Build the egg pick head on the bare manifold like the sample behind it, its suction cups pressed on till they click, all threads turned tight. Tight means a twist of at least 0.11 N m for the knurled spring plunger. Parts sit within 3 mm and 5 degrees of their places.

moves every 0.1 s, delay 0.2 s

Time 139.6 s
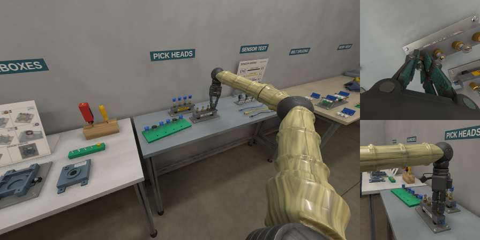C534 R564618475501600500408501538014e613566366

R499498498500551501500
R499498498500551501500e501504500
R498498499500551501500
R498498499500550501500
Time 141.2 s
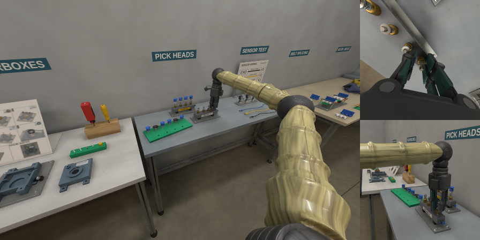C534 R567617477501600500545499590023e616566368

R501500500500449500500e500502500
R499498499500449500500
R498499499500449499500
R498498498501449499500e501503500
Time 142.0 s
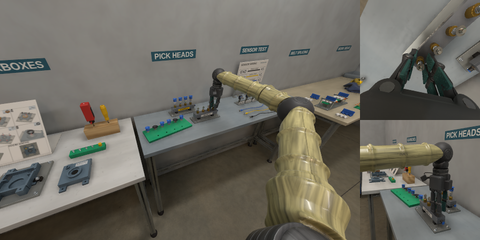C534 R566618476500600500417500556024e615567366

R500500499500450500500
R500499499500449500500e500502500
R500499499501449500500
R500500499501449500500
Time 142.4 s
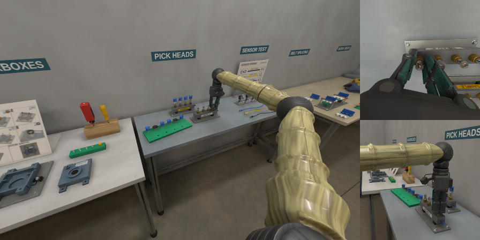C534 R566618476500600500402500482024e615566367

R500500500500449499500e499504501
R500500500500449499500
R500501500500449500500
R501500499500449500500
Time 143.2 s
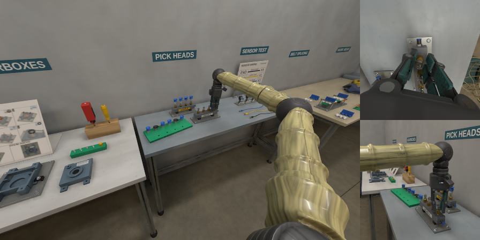C534 R567618477500600500516500401024e616568368

R498498498500448499500e499503501
R498499499500449500500
R499500499500450500500
R499497499501450500500
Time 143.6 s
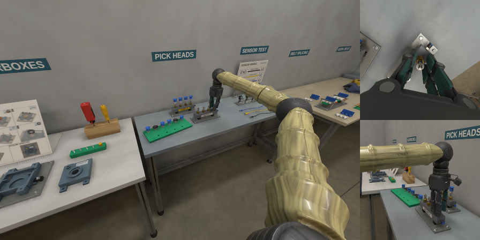C534 R567618477500600500580500440024e615568367

R499498498501459500476e502502499
R499499499500479500500
hold
hold
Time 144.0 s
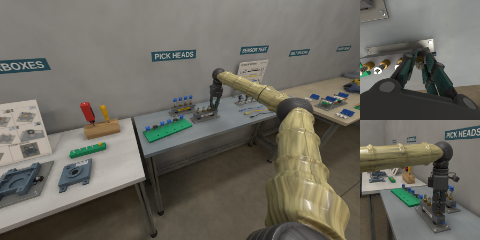C534 R566618476500600500600500501017e616568367

R499500500500510500500
R499500500500530500500
R499500500500545500500e500501500
R499500500500551500500
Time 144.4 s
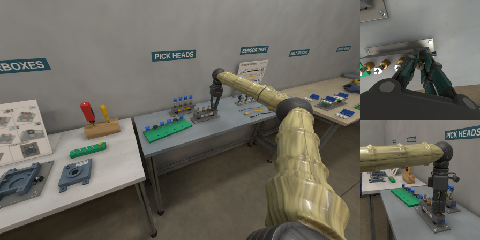C534 R566618477500600500600500491015e615568367

R499500500500552500500
R499500499500551500500e500500500
R499500499500551500500
R499500499500551500500e500502500
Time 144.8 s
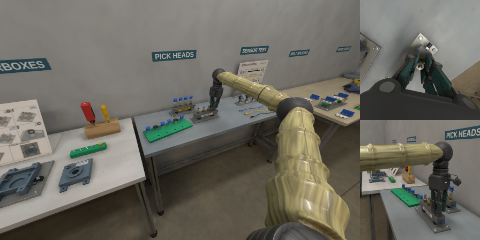C534 R567618477500600500566500425015e616567367

R499500499500551500500
R499500499499550501500
R499500499500551501500e500503501
R499500498500551500500
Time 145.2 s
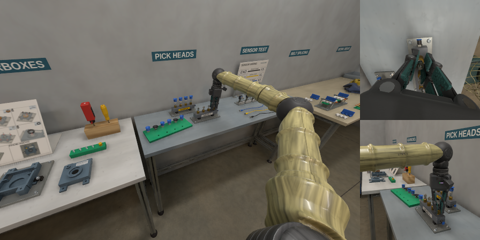C534 R566618477500600500495500400015e616567367

R499500498499551501500
R499500498500551501500
R499500498499551500500e500501499
R499500498499551500500
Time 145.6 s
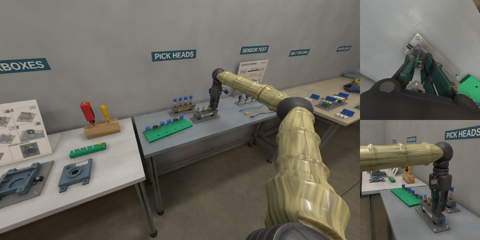C534 R566618477500600501427500432015e615567367

R499500498499550501500e500502500
R499500498500551501500
R499500498500551500500e501501499
R498500498500551501500
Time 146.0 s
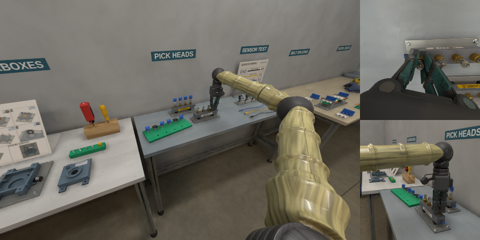C534 R566617476500600500401500512015e615566366

R498500498500550501500e500502501
R498500498499550501500
R498500498500551501500e501504500
R498500498500551500500
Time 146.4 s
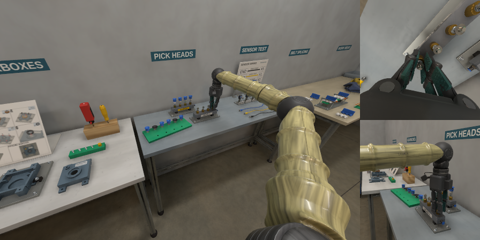C534 R565618476500600500430500571015e614566366

R498500498500551501500
R498500498500551501500e500501501
R498500498500550500500
R498500499500549500510e500504500
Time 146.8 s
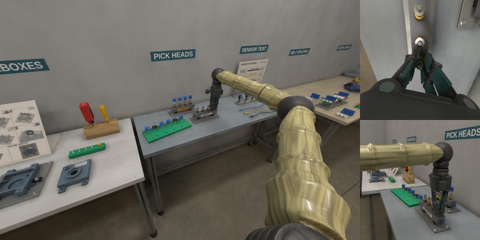C534 R565618476500600500510500600015e614566366

R498500499500533501509
R498500499500514501500
R499500499500503500500
R500500499
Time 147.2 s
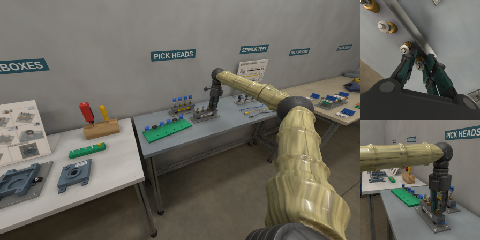C534 R565618476500600500555500584024e614566366

hold
hold
hold
hold
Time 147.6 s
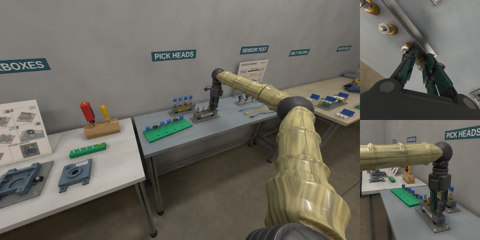C534 R566618476500600500556500583024e616566367

R502501501
R503501501
R503502501
hold
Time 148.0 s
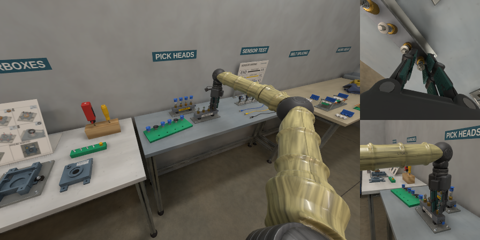C534 R567618477500600500556500583024e616566367

hold
hold
R498498499500478500500
R498498499500457500500
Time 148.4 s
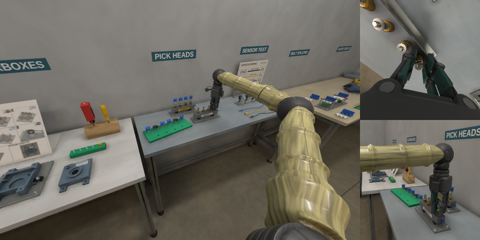C534 R567619477500600500556500583024e615566367

R498498499501450499500e501502499
R498499498501449499500
R499500498500449499500
R499499499500449500500e499504502
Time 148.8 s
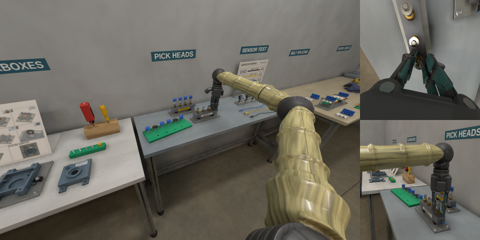C534 R566619477500600500489500599024e615566366

R499499500500449500500
R501501500500449499500
R500499500500449500500e500501499
R500499499500450500500
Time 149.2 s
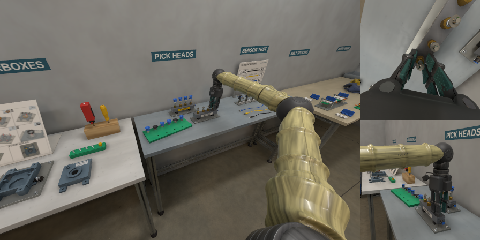C534 R567619477500600500422500563024e615566367

R500500499500449500500e501504499
R500500500500449500500
R501501500500449499500
R500500500501449499500e500503501
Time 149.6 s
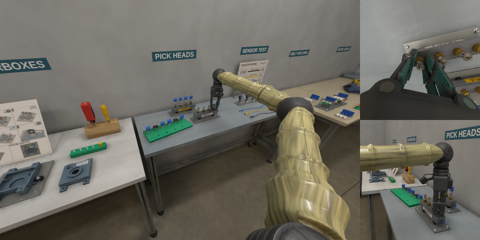C534 R568618477500600500400500492024e616567368

R500499499501449500500
R500500499500449500500
R499499499500449500500
R498499499500449499500e500502499
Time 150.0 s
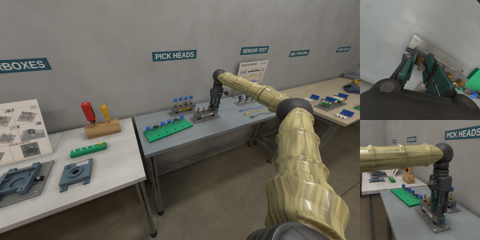C534 R568619477500600500428500431024e616568367

R499498499501449499500
R499498499500450500500
R499498499500450500500e500503500
R498499499501449499500
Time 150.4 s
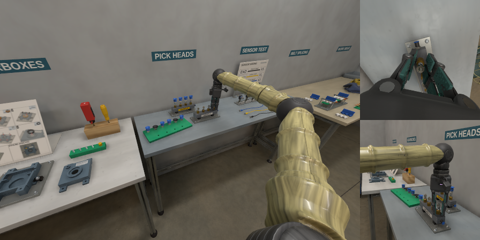C534 R567619477500600500505500400024e615567367

R499500499500449499500
R499498499500449500500e500502500
R499499499500449500500
R499500499500449500500
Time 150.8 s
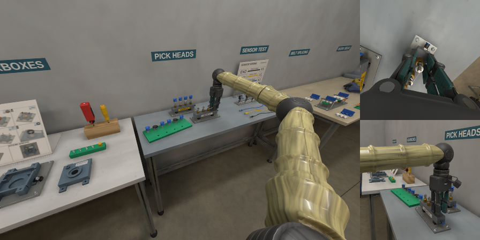C534 R567618477500600500567500426024e615567367

R499499499500450500500e499502501
R500499499501460500475
R500500499501479500500
R500499499500494500500
